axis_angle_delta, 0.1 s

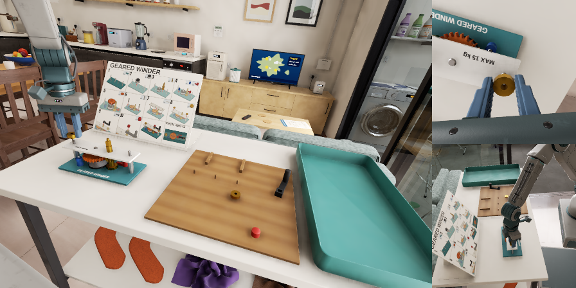R 451 282 104, 0 0 -100, -54 84 0, 27. Camera 100 -329 406, 82 33 -46, 42 -90 10

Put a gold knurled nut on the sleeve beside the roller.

position: 0.0 0.0 -0.2; gripper: 1.6
